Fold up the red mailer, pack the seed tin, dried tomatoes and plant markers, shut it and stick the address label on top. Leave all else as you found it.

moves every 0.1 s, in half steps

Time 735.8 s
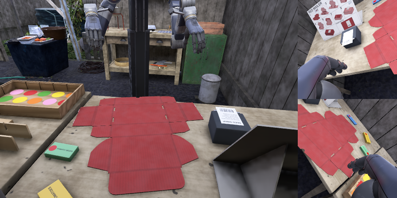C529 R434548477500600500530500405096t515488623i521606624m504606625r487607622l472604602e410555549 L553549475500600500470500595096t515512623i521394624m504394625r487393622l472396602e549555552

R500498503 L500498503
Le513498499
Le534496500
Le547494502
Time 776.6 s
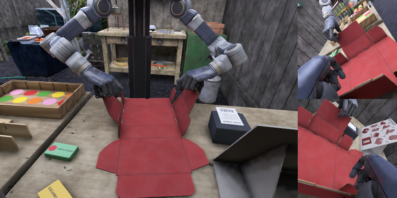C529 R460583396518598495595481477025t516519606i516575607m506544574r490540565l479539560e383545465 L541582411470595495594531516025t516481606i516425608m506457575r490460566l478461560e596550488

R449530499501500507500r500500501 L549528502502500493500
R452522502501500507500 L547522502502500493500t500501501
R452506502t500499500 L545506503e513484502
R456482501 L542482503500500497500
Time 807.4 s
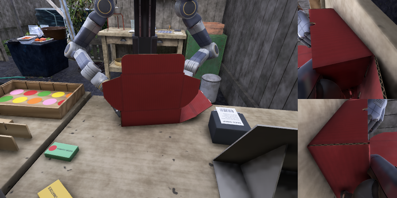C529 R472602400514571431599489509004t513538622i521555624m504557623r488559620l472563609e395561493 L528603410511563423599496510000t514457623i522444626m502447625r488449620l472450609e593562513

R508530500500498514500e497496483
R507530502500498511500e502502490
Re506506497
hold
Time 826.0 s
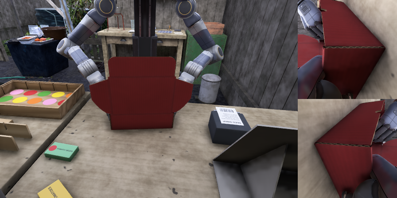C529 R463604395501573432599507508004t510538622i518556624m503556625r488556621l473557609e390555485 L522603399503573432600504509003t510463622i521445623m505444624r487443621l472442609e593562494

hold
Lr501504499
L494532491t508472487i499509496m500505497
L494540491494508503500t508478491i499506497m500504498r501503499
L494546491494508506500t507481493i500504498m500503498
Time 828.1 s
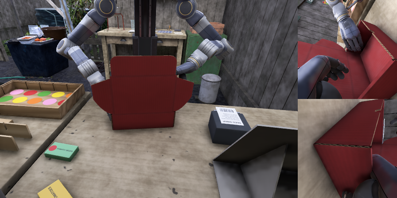C529 R464604395502573432599506510004t510538622i518557624m503557625r488556621l473557609e390555485 L525579405486583447597522508078t514501625i521405626m505412626r488406622l472406607e603552492

L521406505531498529500
L524406502534498532500t500504499
L525406500534498532500r500499500e519468473
L525406500535498530500e519466473
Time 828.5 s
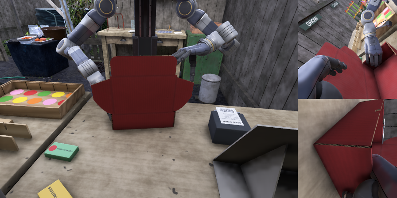C529 R464604395502573432599506510004t510538622i518557624m503557625r488556621l473557609e390555485 L530556407464588470589542517096t515513623i521395624m504394625r487393621l472396602e607546487

L525414500532496527500e514470478
Rt503532483m502492496r499498499 L514448500520498517500e507484487
L503484500507500507500e501496496
hold
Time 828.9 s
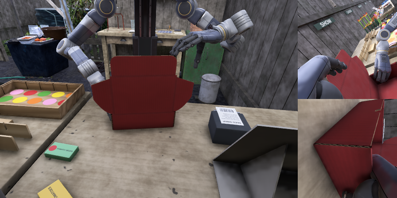C529 R464604395502573432599506510004t510538622i518557624m504557625r487557621l473557609e390555485 L533543407452586483582551525096t515513623i521395624m504394625r487393621l472396602e609542484

Rm500492496r500499500 L499502501
hold
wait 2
L500502503
hold
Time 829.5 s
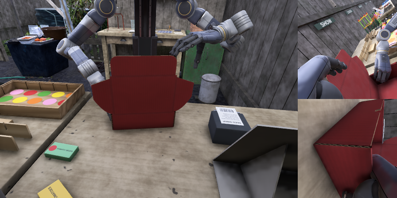C529 R464604395502573432599506510004t510538622i518557624m504557625r487557622l473557609e390555485 L533544407452586483582551526096t515513623i521395624m504394625r487393621l472396602e609542484

hold
hold
L498484463517496514500
L495468426532492530500
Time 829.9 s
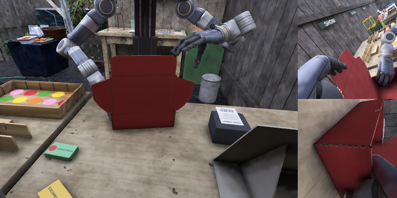C529 R464604395502573432599506510004t510538622i518557624m504557625r487557622l473557609e390555485 L533542405449585486580553529096t515513623i521395624m504394625r487393621l472396602e609541482

L490468415535492533500e478484426
L478478423531492529500e475486435
L454498444521494519500e470498446
L431518464511496509500e467508457
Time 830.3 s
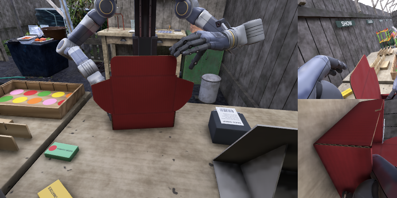C529 R464604395502573432599506510004t510538622i518557624m504557624r487557622l473557609e390555485 L527538389432573502566560546096t515513623i521395624m504394625r487393621l472396602e603539467

L430532479503498503500e469514471
L441536491
L452534499497502500500
L463530502494508500500
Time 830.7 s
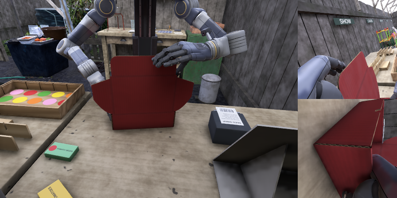C529 R464604395502573432599506510004t510538622i518557624m504557625r487557622l473557609e390555485 L514545385431573503565560546096t515513623i521395624m504394625r487393621l472396602e597542462

L480518503486520500500
L493504507476532498500
L498498516463532494500e489488477
L500496525456526490500
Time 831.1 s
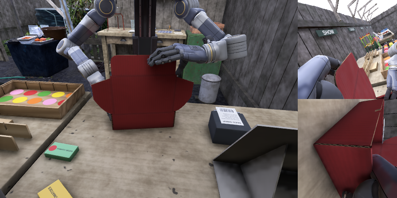C529 R464604395502573432599506510004t510538622i518557624m504557624r487557622l473557609e390555485 L511547387434575501574565517096t518513623i520394624m504394625r487393621l472396602e593542457

L500500531455522485500t498499500i501500500
L500504531454518481500
L502508528451512475500t493500499e520494514
L502512525451508472500t490503498e524490519
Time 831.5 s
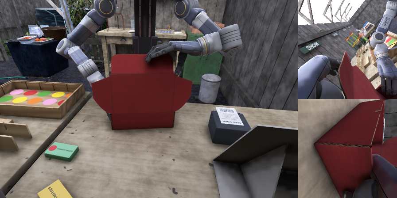C529 R463604395501573432599506509004t510538622i518557624m504557624r487557622l473557609e390556485 L511548392443580483582556491096t523508624i518390622m504394625r487393621l472396602e595543460

L503516523452502468500t488505498i504505502
L503522520452496468500t487507497i504506502
L510530516454488473500t487507497i505508503
L517536512458478480500t489507497i505508503
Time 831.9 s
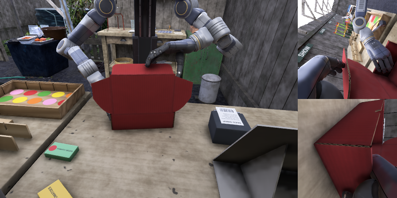C529 R463604395501573432599507509004t510538622i518557624m504557624r487557622l473557609e390555485 L513553396463578450593532480096t513511623i520389622m504394625r487393621l472396602e600544468

L520538509461468485500t492506497i505510504e515536575
L521540505462462490500t495503498i503513504
L516542502463460491500t504499501i502515505
L507536499470462493500t508497503i501515505m500501501
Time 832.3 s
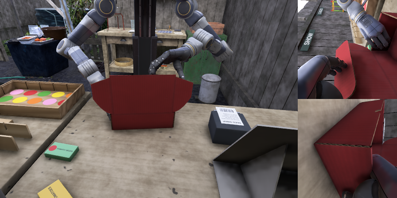C529 R463604395501573432599507509004t510538622i518557624m504557624r487557622l473557609e390556485 L516560396482564425597523497096t507515621i523392623m504392625r487393621l472396602e599555485

L504504499500486497500i500513504m500502501
L506474500530512502500i500512503m500503501
L506458497544522502500i499510502
L503452497548520503500i499509502
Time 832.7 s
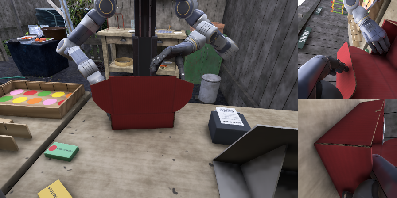C529 R463604395501573432599507509004t510538622i518557624m504557624r487556622l473557609e390556485 L517556396481574435597523498096t514513623i523401626m504394626r488393621l472396602e602549479

L503448494551514503500
Rt504533483m501493497 L506442494548508501500i499506501
L521434510531504500500i499503500m500499500e513438462
L536434526516502502500i499494499e524456499
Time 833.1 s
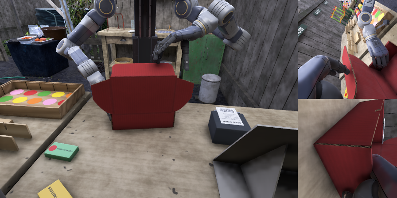C529 R463604395502573432599506509004t510538622i518557624m504557625r487557622l473557609e390555485 L520543398475590465597526498096t515513623i521408627m504394626r487393621l472396602e604534464

L529460522i499487497
L510486507i500488497
Li500493498
hold
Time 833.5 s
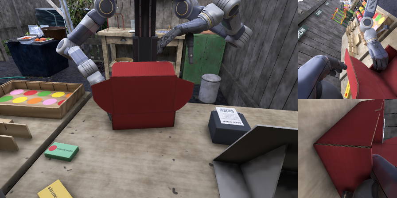C529 R464604395502573432599506510004t510538622i518557624m504557625r487557622l473557609e390555485 L523539400475591466597526498096t515513623i521395624m504393626r487393621l472396602e607531466

hold
hold
R500504503t501517493i502490496m500496498r500499500 L532496524
R501498501497500500500t500501500i500499500m500499500r500499500 L563492545500498500500
R501494501t500499500i499501500m500501500r500502500l500502500 L574496548503492503500
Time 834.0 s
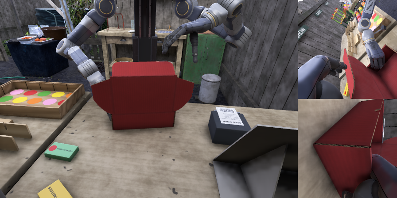C529 R464604395502574432599506509005t511537623i519558625m504558625r487557622l473557609e390556485 L529539404475591466597526499096t515513623i521394624m504393626r487393621l472396602e609533472

R500484503500500497500t499498500i499503500m500503500r500503500l500503500 L573508541504486504500e520524578
R494452511510498487500t500497500i499504500m500504500r500505500l500505500 L570526532506478509500e510534588
R488422520519498476500t501492500i500509500m500508500r500509500l499511500 L569538522508470511500e497546589
R480408522522500471500t503483501i501517501m500514500r500517500l499514501 L569546516510464513500e485552587
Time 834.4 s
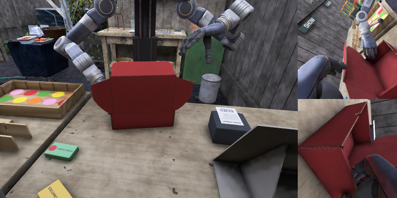C529 R463596396507577436599499510012t510534623i518561625m504561625r487561622l473561609e387552485 L543542411475590465594531513096t515513623i521394624m504393626r487393621l472396602e611542491

R470408521523502469500t503477501i502523500m500516500r501521500l499521501 L569550514510462516500e475552586
R453422518522504471500t503473501i502526500m500526500r501525500l498523500 L568552512510462516500e466548580
R435440513520508472500t502475501i502527500m500523502r501519500l500525495 L564548511510464513500e464540569
R418456505517514475500t502480500i501517500m500523500r500520499l501516495 L538530508507478507500
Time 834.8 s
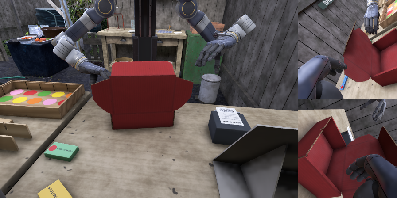C529 R453577401525583451596473504074t514503625i520594626m504589626r487590622l470592609e383548491 L560555414474590464580540544096t515513623i521394624m504393626r487393621l472396602e604552509

R412468496516518476500t501487499i501507500m500514499r500514499l502509496
R422476483517522478500i500501500l501506497
R438482471519528479500
R460488456521534482500i500503499e490488484 L501498501
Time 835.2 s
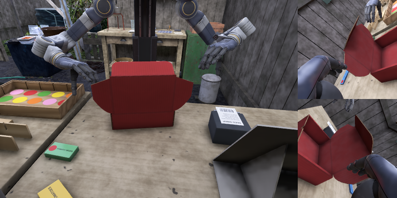C529 R437571398532584457589458483096t515490624i521601626m504603625r487604621l472602604e383548495 L561556414475590465579540547096t515513623i521394624m504393626r487393621l472396602e603553510

R478492443524538485500e488482470
R488494436524540485500e489480463
R491494433523540486500e491476459
R494496433523540486500e489472455
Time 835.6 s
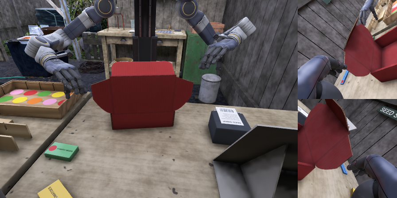C529 R433570384531588464574454451096t515490624i521601626m504603625r487604621l472603603e380544487 L561556414475590465579540547096t515513623i521394624m504393626r487393621l472396602e603553510

R494496433523542486500
R492496432524542488500 L500500503
R492496432524542488500
R494500436523542489500e492444440
